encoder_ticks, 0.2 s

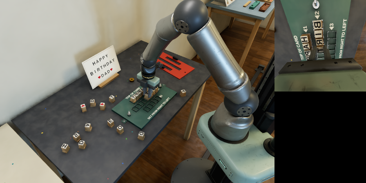R joints 28 34 -36 123 35 34 60, 260 -358 39, 0 0 -100, -50 87 0, 21. Torso joints 486. Base. Camera 594 367 786, -26 -69 -68, -93 36 0
2366,2431,1637,3444,2449,2439,2734,21,486,0,0,2048

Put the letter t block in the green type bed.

2372,2437,1643,3445,2456,2433,2729,0,486,0,0,2048
